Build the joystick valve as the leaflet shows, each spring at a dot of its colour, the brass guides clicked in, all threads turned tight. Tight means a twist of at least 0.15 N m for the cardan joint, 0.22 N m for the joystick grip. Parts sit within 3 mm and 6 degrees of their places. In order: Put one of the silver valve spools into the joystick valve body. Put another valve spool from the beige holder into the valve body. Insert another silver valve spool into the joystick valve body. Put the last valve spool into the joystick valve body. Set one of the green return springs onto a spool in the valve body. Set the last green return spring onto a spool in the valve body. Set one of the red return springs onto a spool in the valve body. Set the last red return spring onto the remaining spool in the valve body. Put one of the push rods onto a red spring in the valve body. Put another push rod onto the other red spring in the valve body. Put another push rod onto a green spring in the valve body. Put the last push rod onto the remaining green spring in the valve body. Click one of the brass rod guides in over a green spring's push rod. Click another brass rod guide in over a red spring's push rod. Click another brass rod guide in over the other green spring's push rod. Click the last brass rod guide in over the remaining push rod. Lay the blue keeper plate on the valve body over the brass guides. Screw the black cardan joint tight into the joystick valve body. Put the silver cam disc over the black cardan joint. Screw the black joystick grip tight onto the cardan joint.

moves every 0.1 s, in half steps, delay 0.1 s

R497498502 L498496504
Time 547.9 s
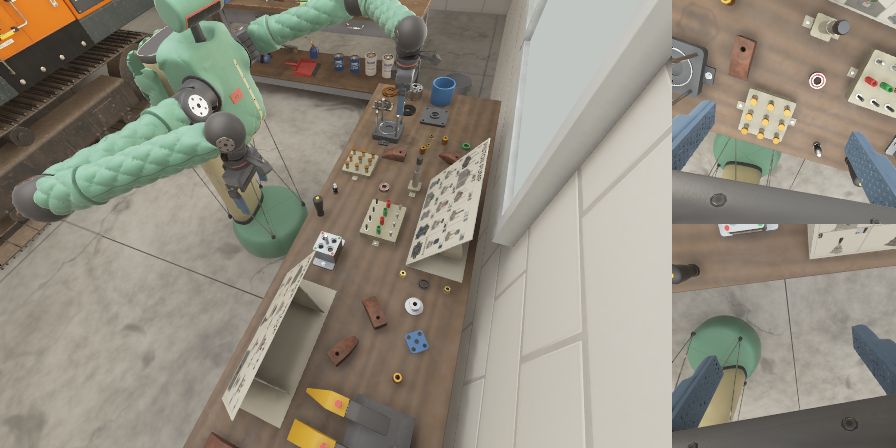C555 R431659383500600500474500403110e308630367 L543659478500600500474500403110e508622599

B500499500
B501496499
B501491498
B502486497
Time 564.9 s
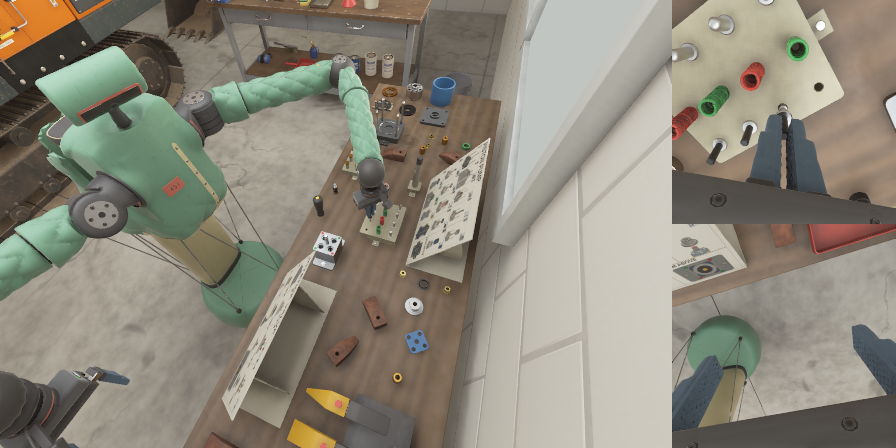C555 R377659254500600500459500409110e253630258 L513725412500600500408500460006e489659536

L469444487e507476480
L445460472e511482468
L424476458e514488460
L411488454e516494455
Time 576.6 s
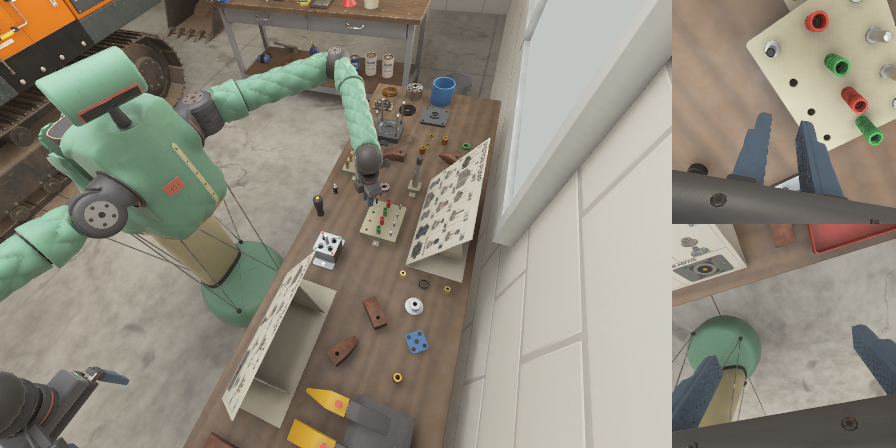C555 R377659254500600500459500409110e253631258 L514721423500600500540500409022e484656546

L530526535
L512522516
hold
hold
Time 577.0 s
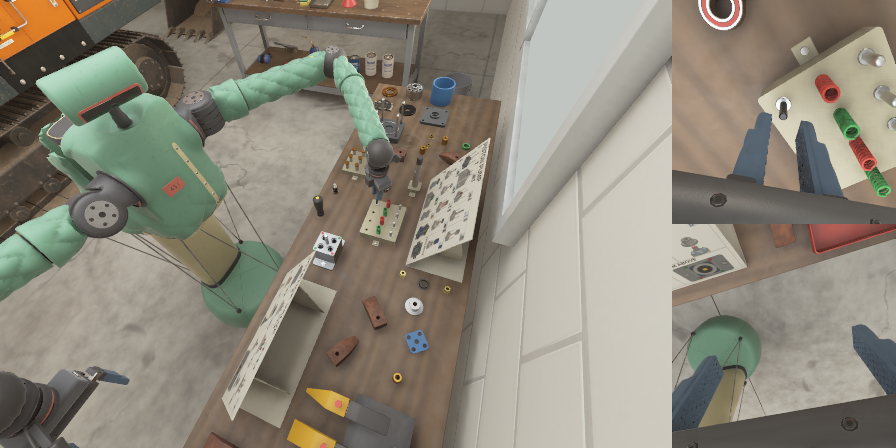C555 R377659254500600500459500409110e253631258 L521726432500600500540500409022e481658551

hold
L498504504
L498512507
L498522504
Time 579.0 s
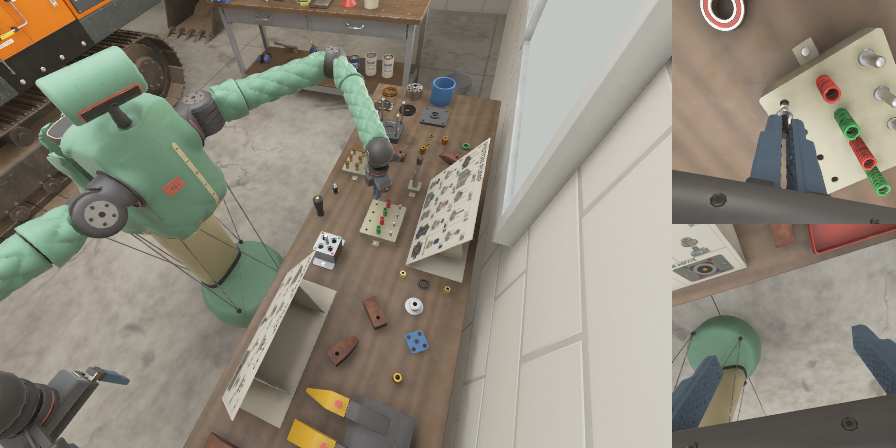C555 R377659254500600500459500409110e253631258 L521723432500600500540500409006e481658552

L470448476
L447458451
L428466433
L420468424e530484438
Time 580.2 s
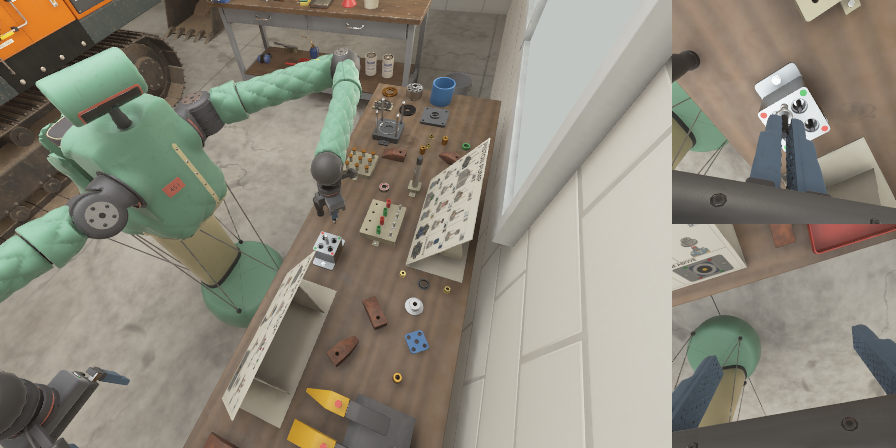C555 R377659254500600500459500409110e253631257 L480701392500600500540500409006e493646520

L436502442e515498419
L458546463e512524443
L481576485e510542469
L494578500e506544483
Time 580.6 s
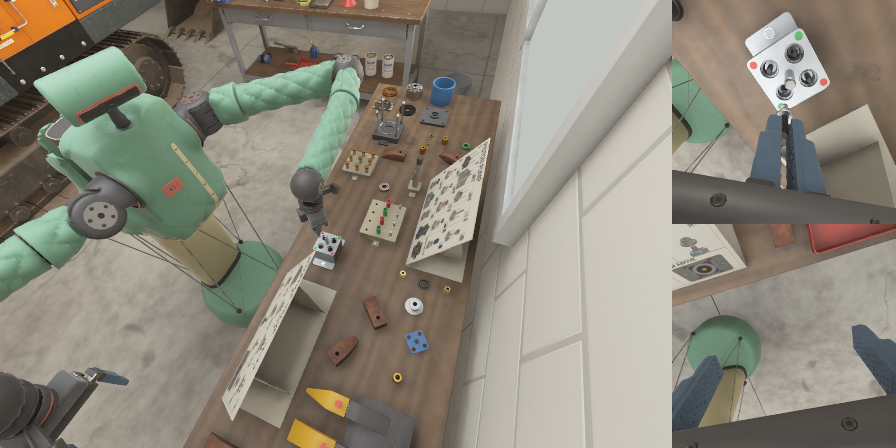C555 R377659254500600500459500409110e253630258 L469703381500600500540500409006e496644505

L498556504
L498526504499500499500
hold
hold
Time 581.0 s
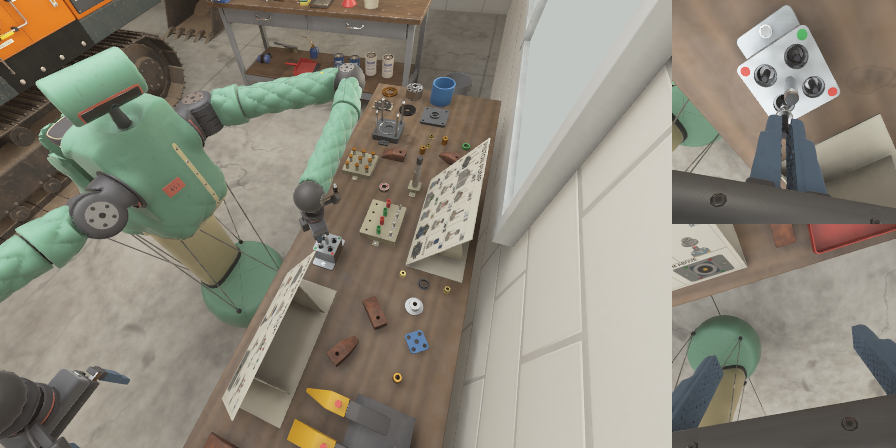C555 R377659254500600500459500409110e253631258 L469715381500600500540500409006e496650504

L499496501
hold
L500500503
L500512503
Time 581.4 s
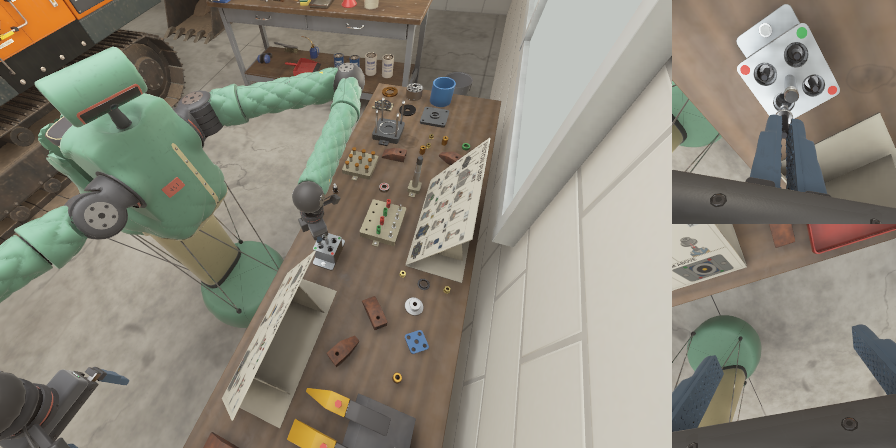C555 R377659254500600500459500409110e253631258 L468715381500600500540500409006e496650504

L500524503
L500532503
L500532503
L499534501
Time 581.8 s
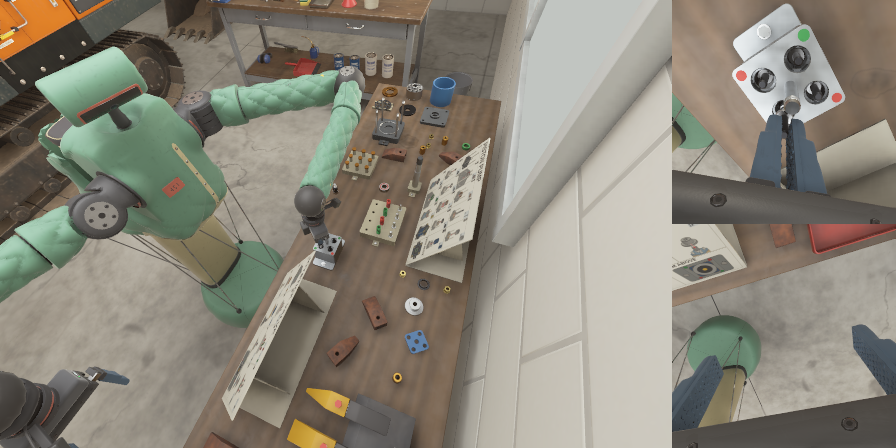C555 R377659254500600500459500409110e253631258 L469721381500600500540500409006e497653504

L497532503
L498526504
L500516503500500500513
hold
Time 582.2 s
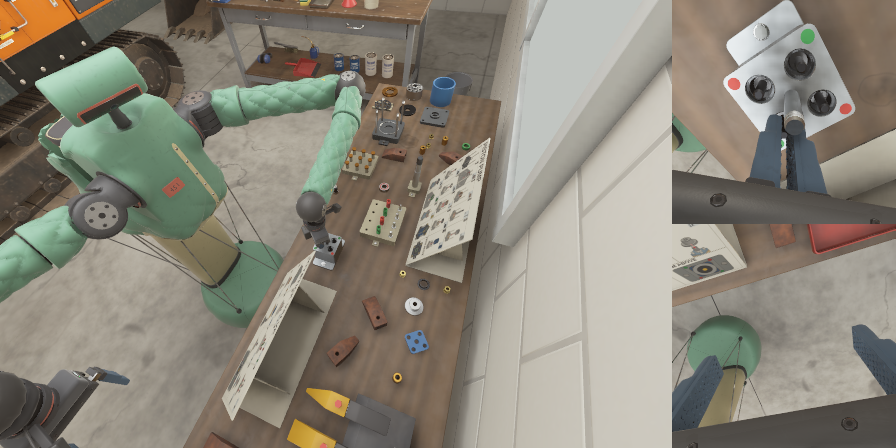C555 R377659254500600500459500409110e253631258 L469727381500600500540500409007e497657503

L497502503
hold
hold
L500496503
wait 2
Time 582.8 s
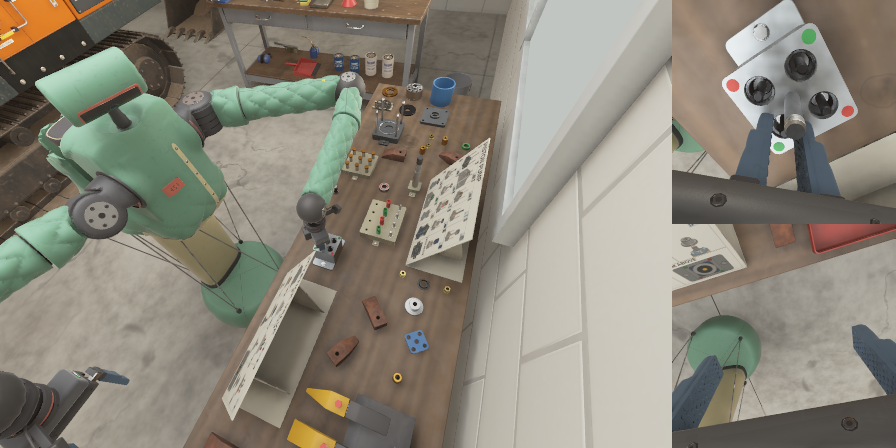C555 R377659254500600500459500409110e253631258 L469728381500600500540500409020e497658503

hold
L499484501e500490489
L500466503e500480494
L503444503e500474500
L508428506e498468504
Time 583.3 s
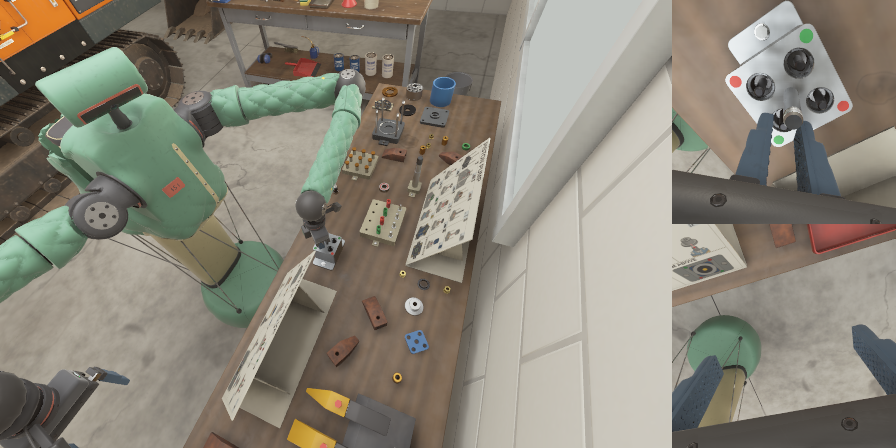C555 R377659254500600501459500409110e253631258 L469724381500600500540500409020e497655503

L529422514
L554422521500500500510
L579454528
L595486532
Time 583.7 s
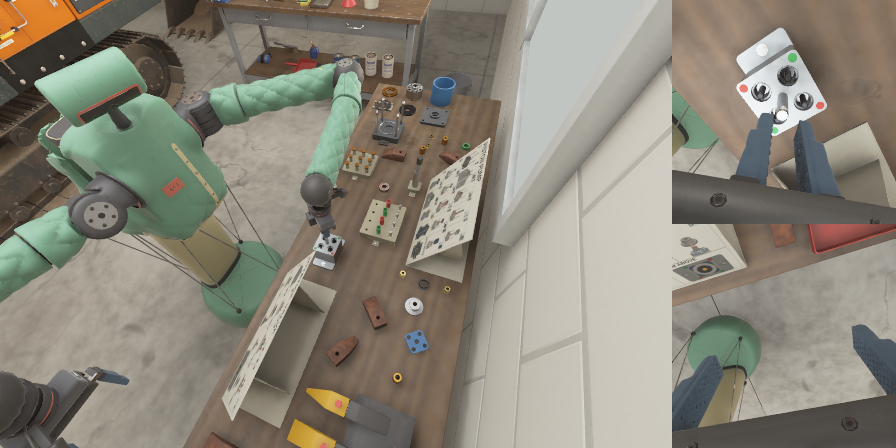C555 R377659254500600500459500409110e253631258 L476709384500600500540500409029e496648508

L600514536e496514534
L602524537e496516528
L598528535e496516522
L598530535
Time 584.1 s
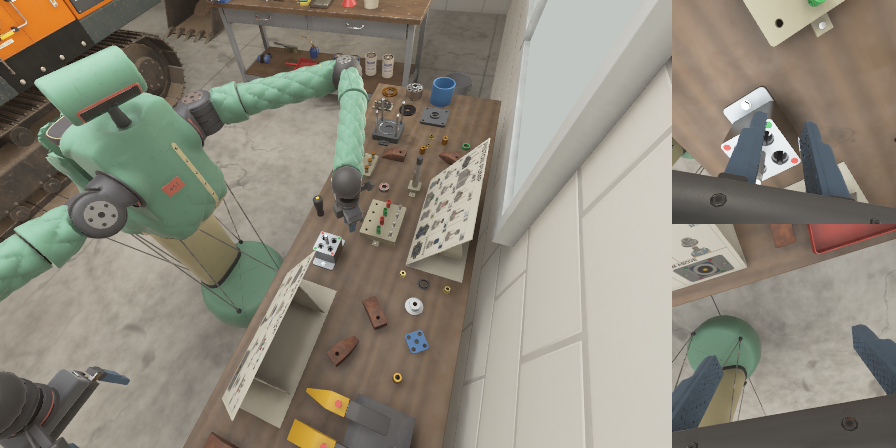C555 R377659254500600500459500409110e253630258 L497712390499600500540500409030e494650516

L598530535
L592530532
L568536527
L543538517
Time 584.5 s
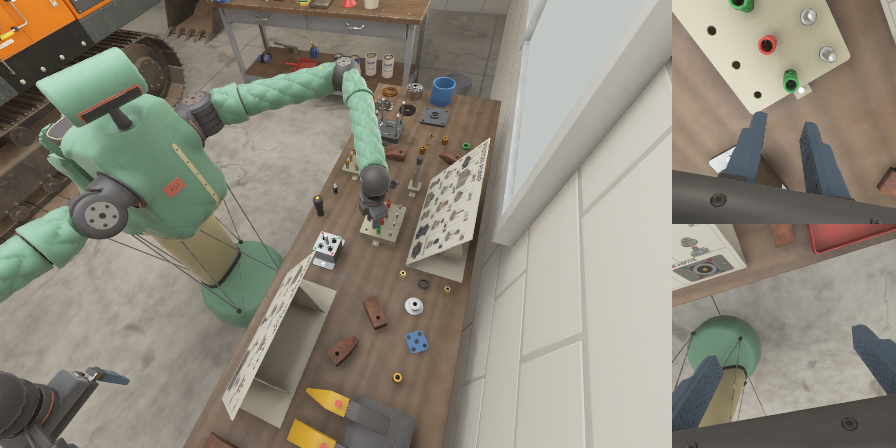C555 R377659254500600500459500409110e253631258 L517719397499600500540500409030e493654521

L517524509
L506508503
hold
hold
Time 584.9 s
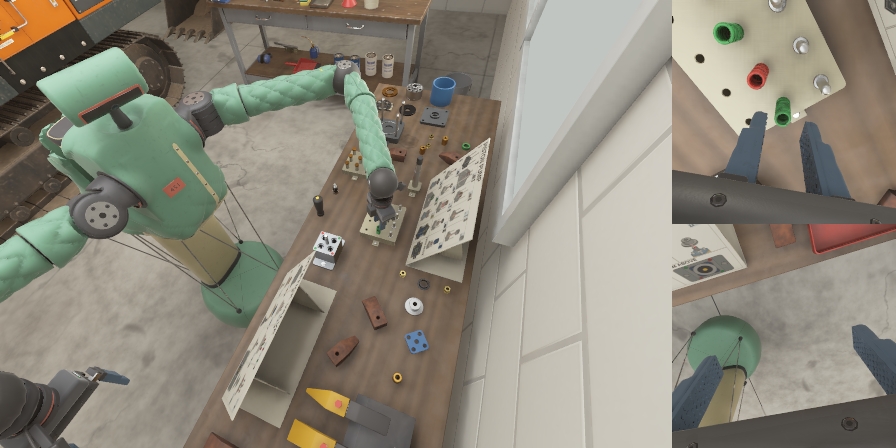C555 R377659254500600500459500409110e253631258 L521723398499600500540500409030e493657521

L498502504
L498512504e503502489
L498528504
L498538504499502499500
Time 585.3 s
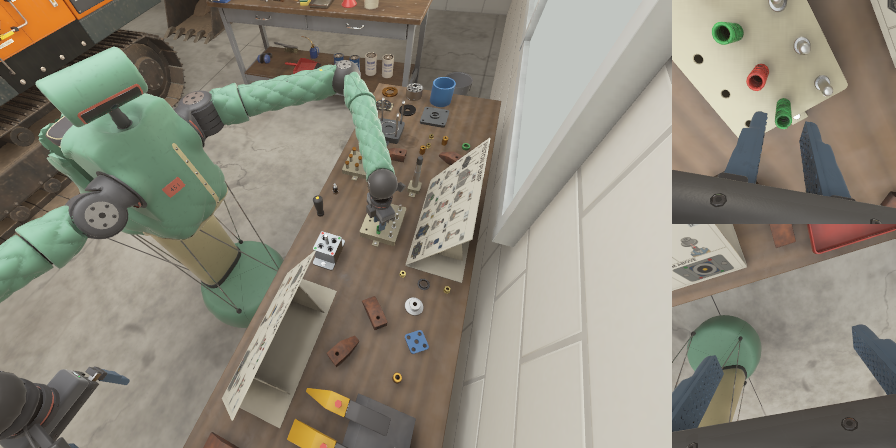C555 R377659254500600500459500409110e253631258 L521725398500600500540500409030e493657522

L498536504
L497522503
L499508501
hold
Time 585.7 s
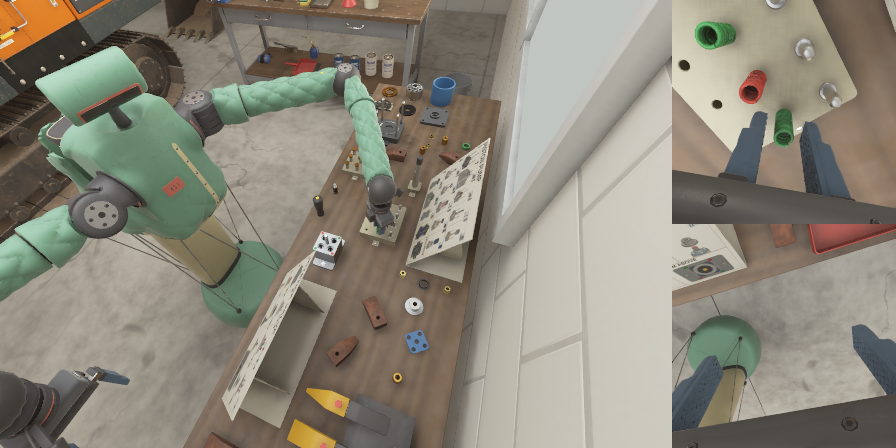C555 R377659254500600500459500409110e253631258 L520732398500600500540500408030e493660521

hold
L500496503500500500481
hold
hold
hold
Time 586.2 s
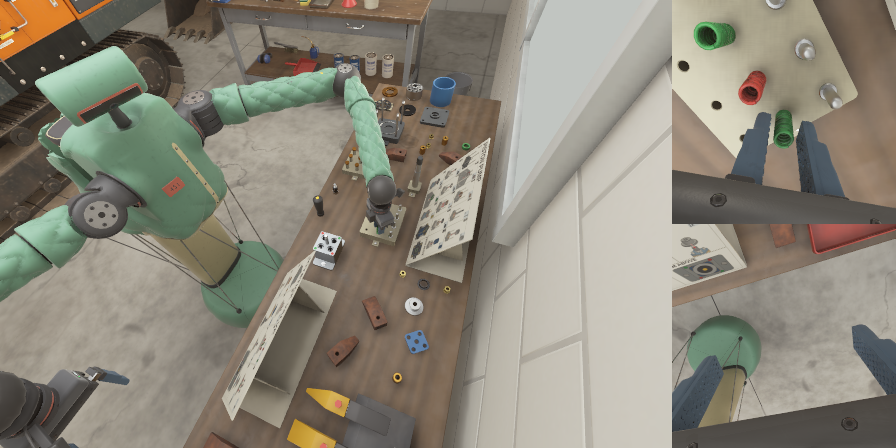C555 R377659254500600500459500409110e253631258 L521732398500600500540500408024e493660521

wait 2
L499496501500500500495
L499486501
L497472503
L498460504
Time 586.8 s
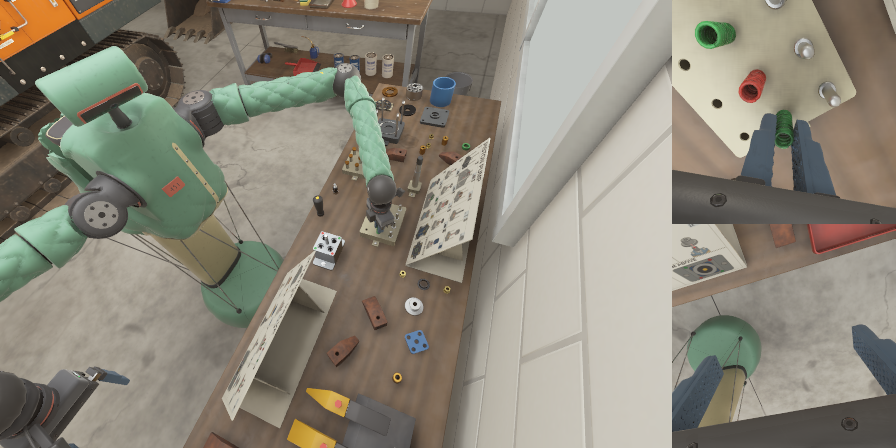C555 R377659254500600500459500409110e253631258 L521730398500600500540500408015e493660521

L497454503
L485448498e502476490
L464450493
L433458480
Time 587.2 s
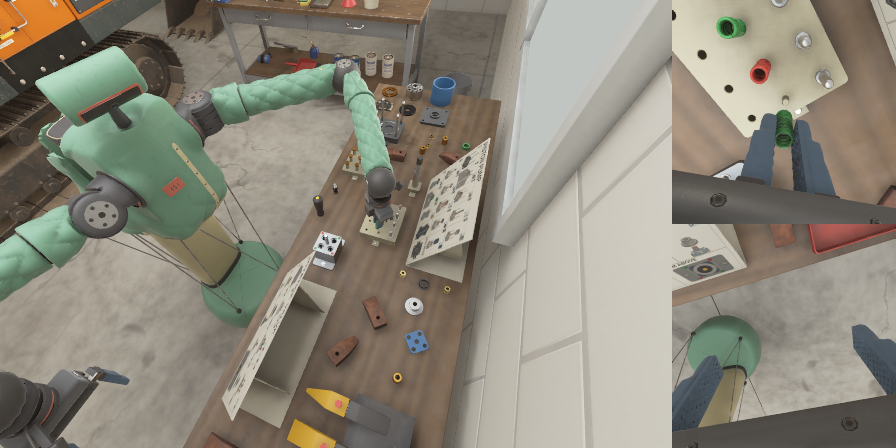C555 R377659254500600500459500409110e253631258 L519723398500600500540500408015e493656522

L405474473
L394482470
L388484470e509494465
L391484470e509488459
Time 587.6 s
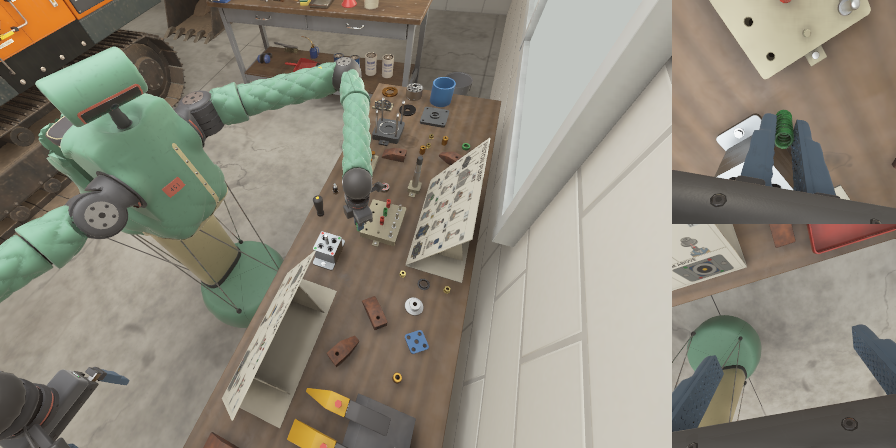C555 R377659254500600500459500409110e253631258 L500716392501600500540500408015e494653519

L399488473
L424504483
L452518489
L478516496
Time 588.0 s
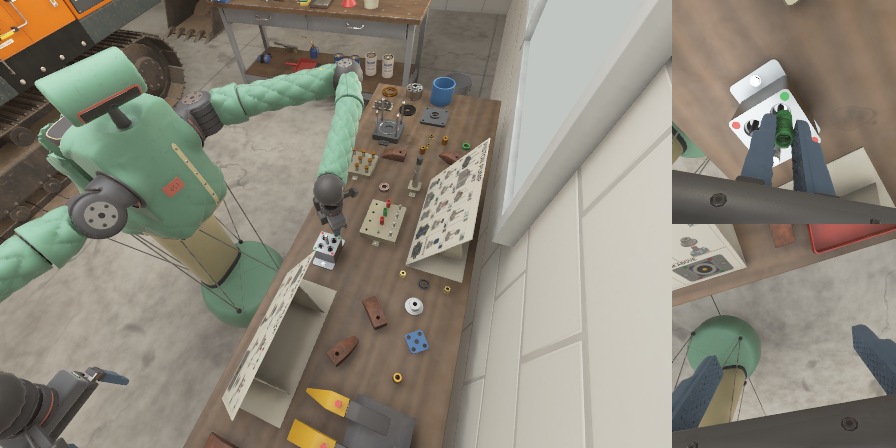C555 R377659254500600500459500409110e253631257 L483715387501600500540500408015e495651513

L493506501
hold
hold
L500510503
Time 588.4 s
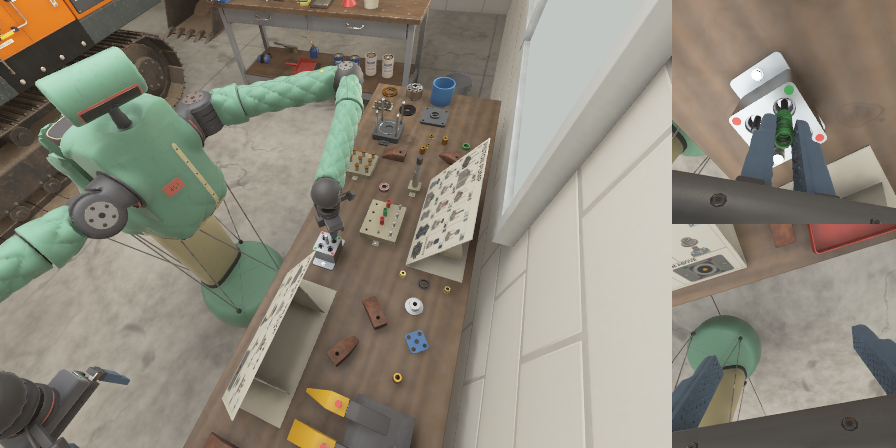C555 R377659254500600500459500409110e253631257 L480718386500600500540500408015e495652511

L500524503
L500534503
L500532503
L500526503
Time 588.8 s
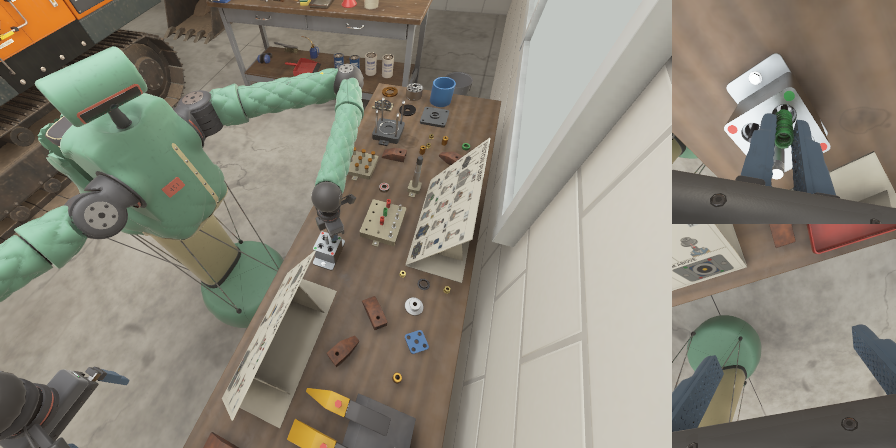C555 R377659254500600500459500409110e253631258 L480723386500600500540500408015e496655511

L500516503499500499512
Le502500493
hold
hold
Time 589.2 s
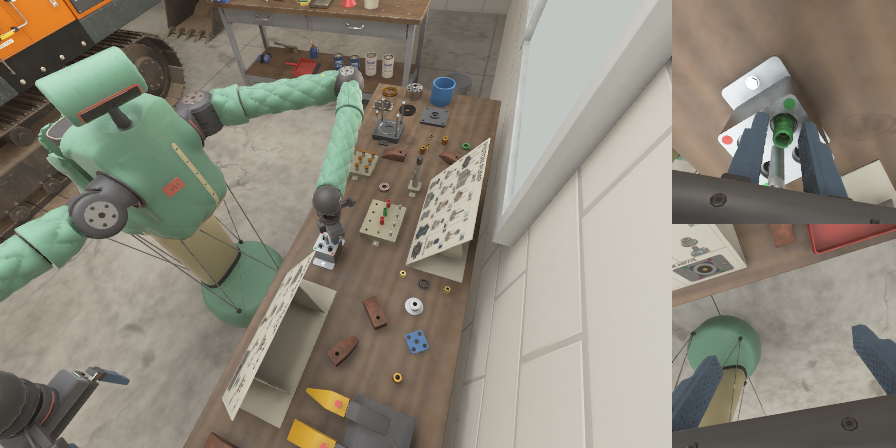C555 R377659254500600500459500409110e253631258 L481726386500600500540499408027e496657511

hold
hold
hold
hold
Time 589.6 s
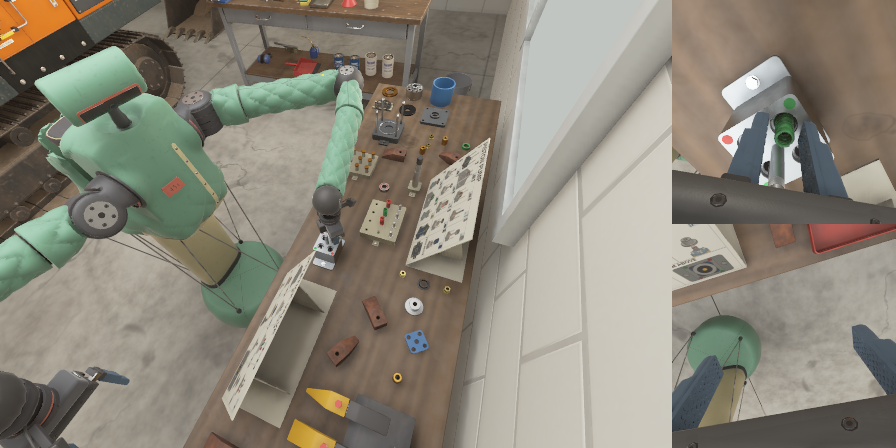C555 R377659254500600500459500409110e253631257 L480726386500600500540499408027e496656511

L499476501
L501456504
L515446513
L531454525
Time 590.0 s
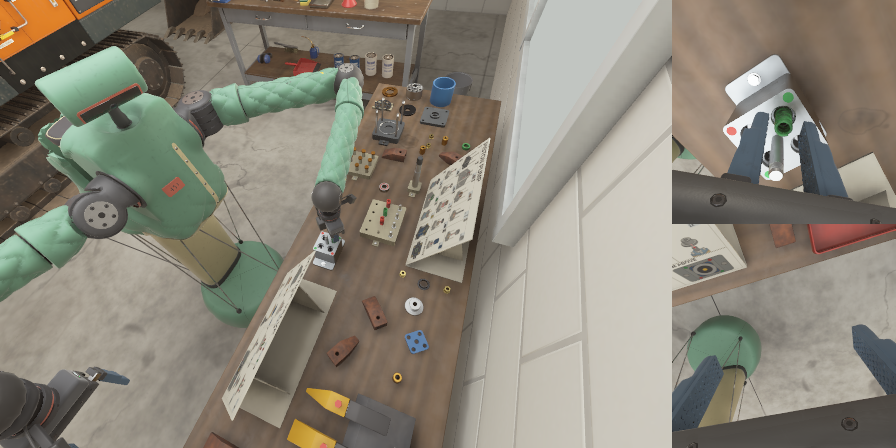C555 R377659254500600500459500409110e253631258 L481721386501600500540499408027e496654511

L560474542
L584492559500498500503e488500549
L595506568e486504550
L599504569e487506545
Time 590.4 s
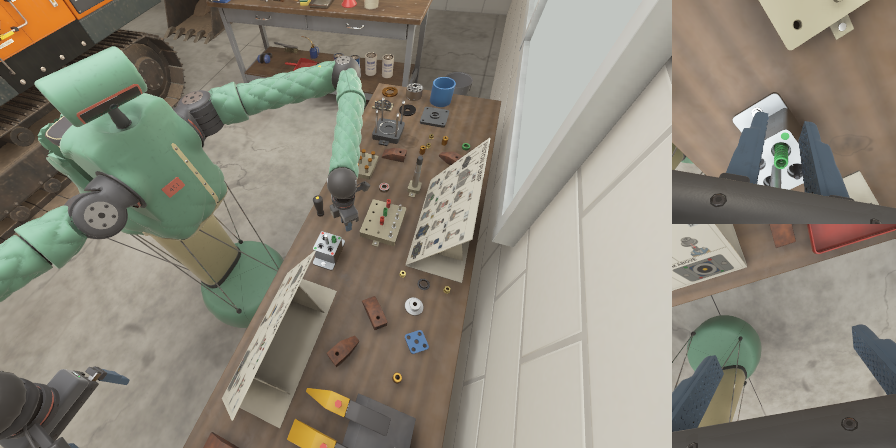C555 R377659254500600500459500409110e253631257 L495717396500600500540499409030e493653520

L596506566e487510545
L598506565500500500500e489510535
L595506565
L595506565
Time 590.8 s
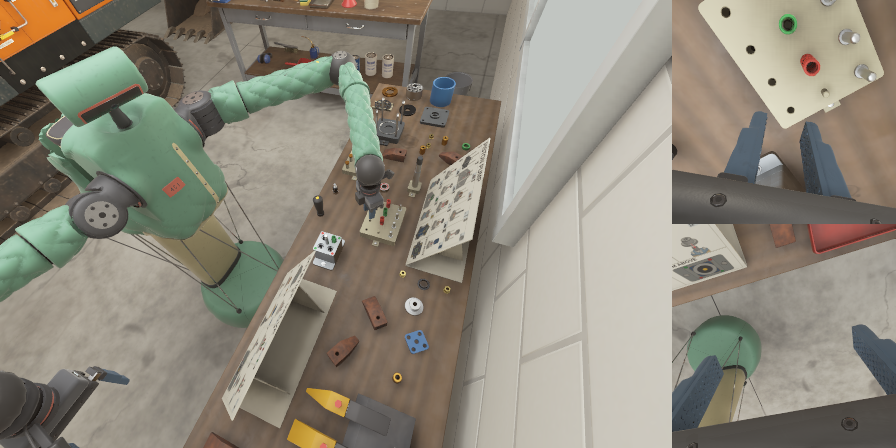C555 R377659254500600500459500409110e253631258 L515719408500600500540500408030e490654532

L571518551
L543526532
L519522515
hold
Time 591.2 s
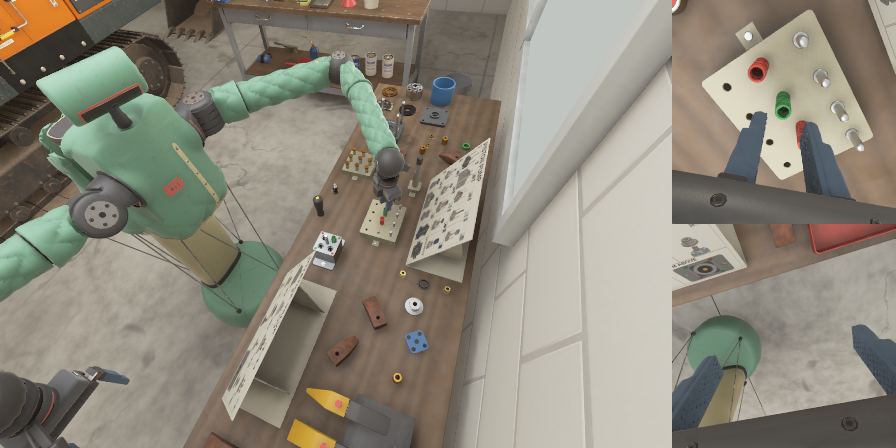C555 R377659254500600500459500409110e253631258 L528723417500600500540500409030e488656537

hold
hold
L500502506
L498512507
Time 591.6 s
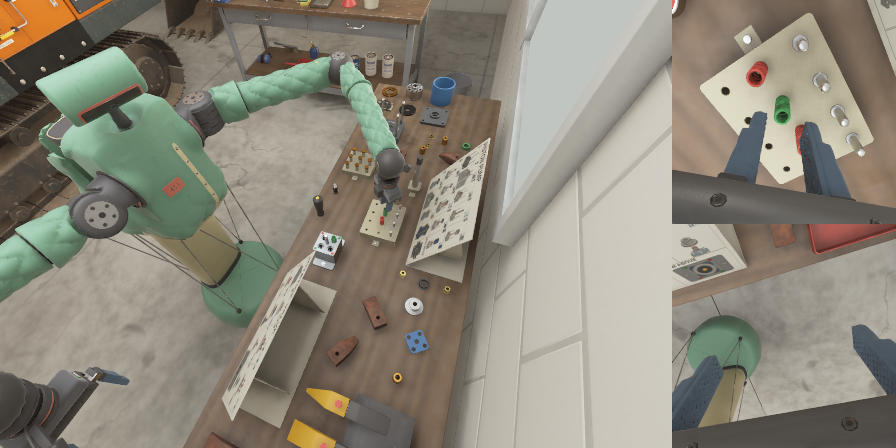C555 R377659254500600500459500409110e253631258 L528723417500600500540500409030e488657537

L500528506e505510490
L498538504e506512483
L499534501
L497524503
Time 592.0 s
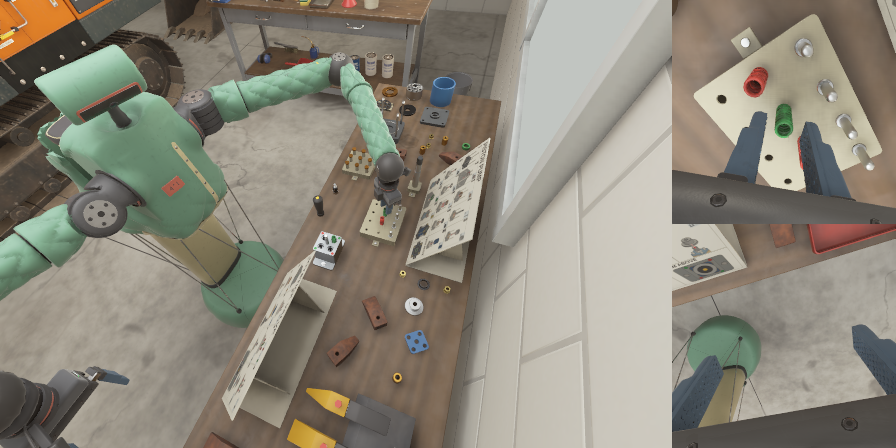C555 R377659254500600500459500409110e253630258 L528730418500600500540500409030e488658537

L499506501
hold
hold
L500496503500500500480
hold
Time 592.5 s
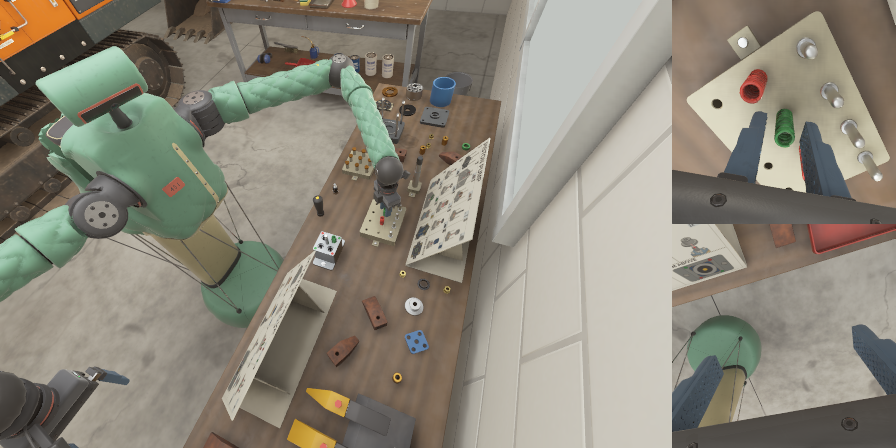C555 R377659254500600500459500409110e253631258 L528732418500600500540500409030e488660537

hold
hold
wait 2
L500496503
L500486503
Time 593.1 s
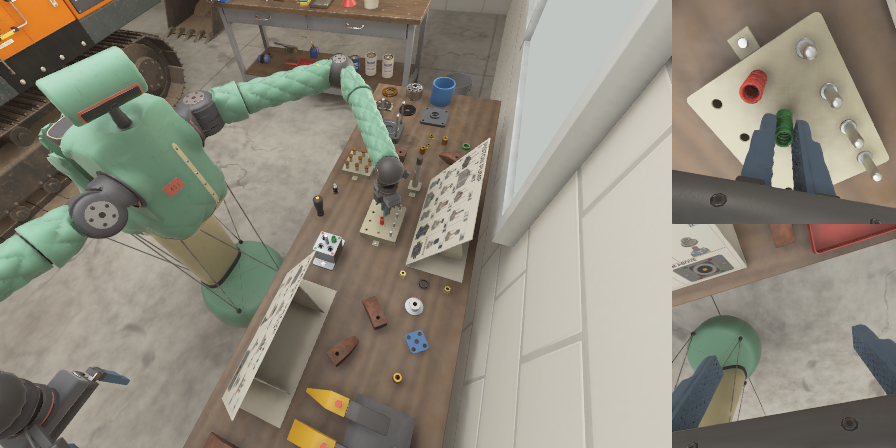C555 R377659254500600500459500409110e253631258 L528732418500600500540500409015e488659537

L499474501
L497462503
L497454503
L493448498
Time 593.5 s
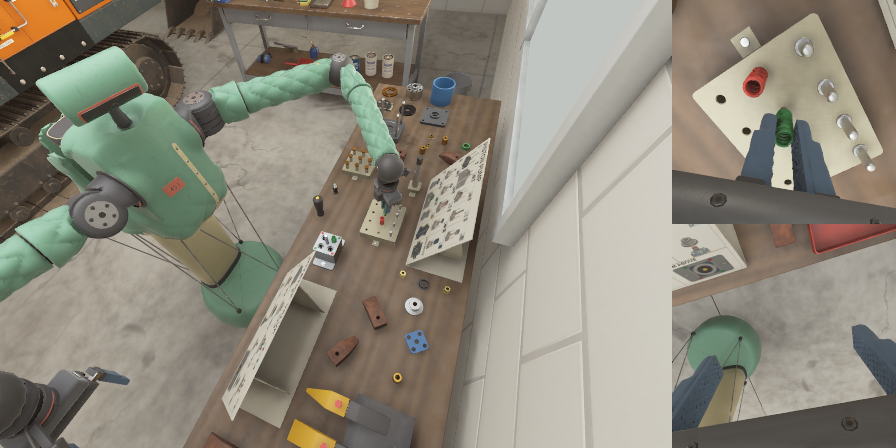C555 R377659254500600500459500409110e253631258 L528728418500600500540500409015e488658538

L482446492
L456454475e508482479
L430462459e511478468
L412468448
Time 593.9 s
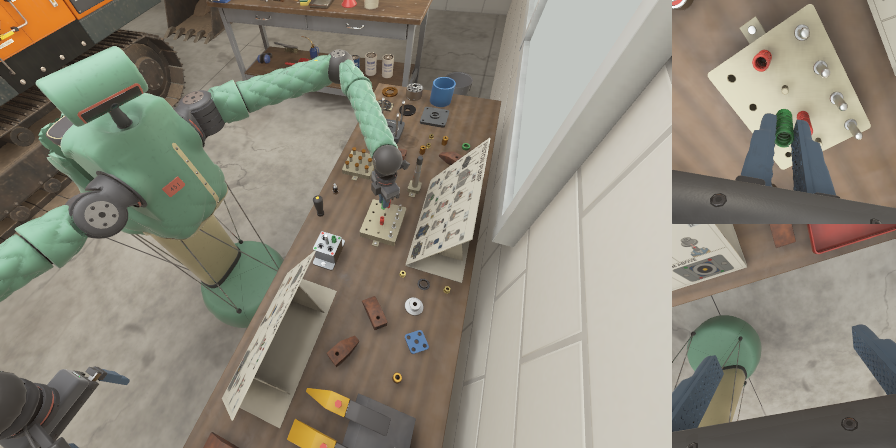C555 R377659254500600500459500409110e253631258 L524718416500600500540500409015e488654537

L405466444
L402464443
L405464444e518484443
L403466445e517478438
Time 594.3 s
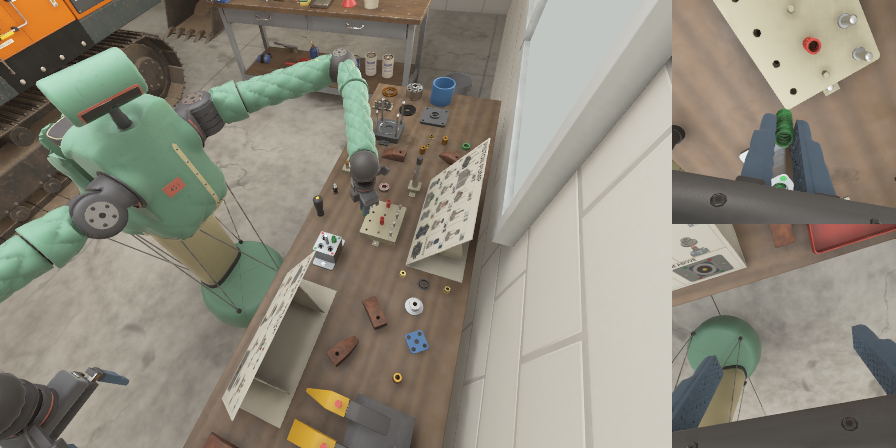C555 R377659254500600501459500409110e253631257 L506712404500600500540500409015e490651530

L403464445
L402468443
L405464443
L410474447
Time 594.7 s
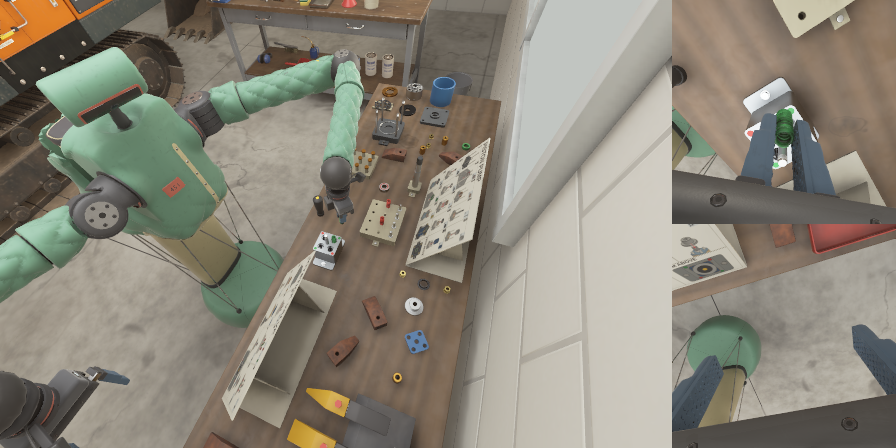C555 R377659254500600500459500409110e253631257 L486705392500600500540500409015e493646518

L419488453e512488427
L442528469
L467564484
L487582498
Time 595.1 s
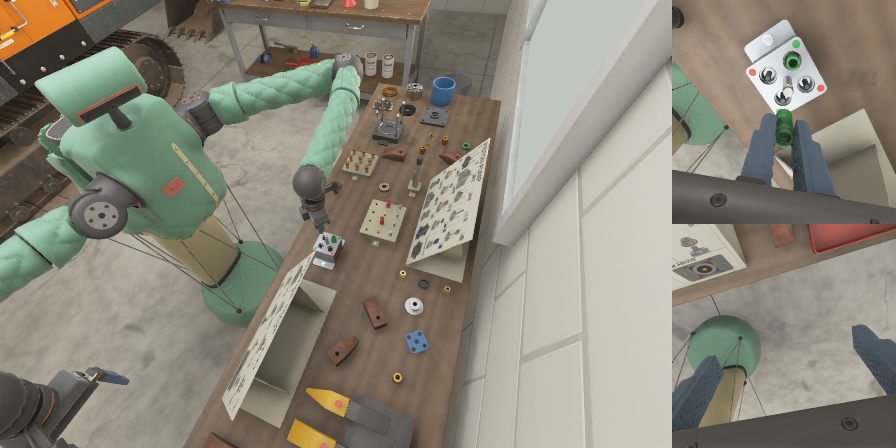C555 R377659254500600500459500409110e253631257 L470703382500600500540500409015e496644506

L499566501
L500538503
hold
hold
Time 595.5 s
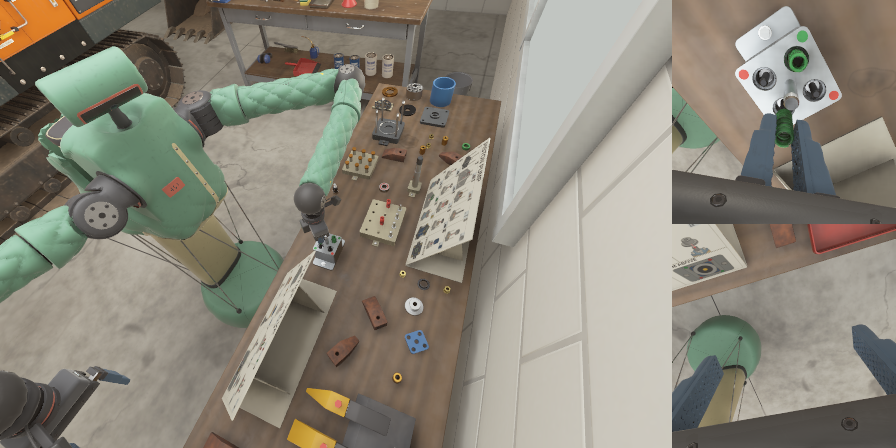C555 R377659254500600500459500409110e253631257 L469718381500600500540500409015e497652504

hold
L499512501e502504490
L499526501
L499532501
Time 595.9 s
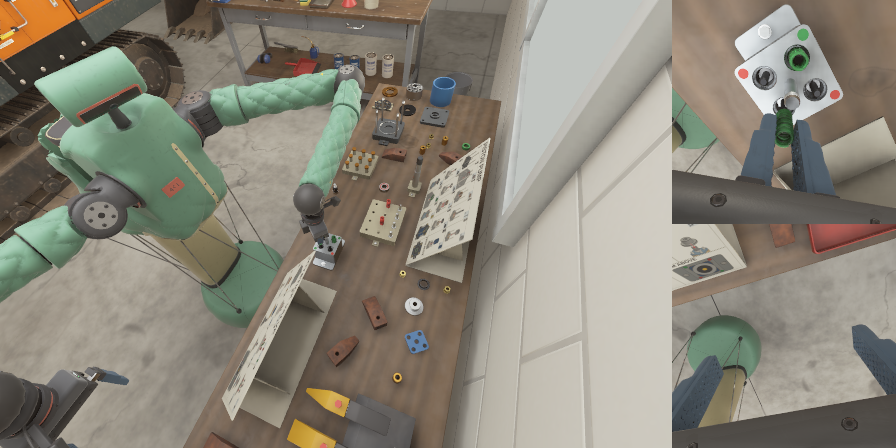C555 R377659254500600500459500409110e253631257 L469719381500600500540500409015e497652504

L500532503
L498524504
L498516504500500500512
L497506503
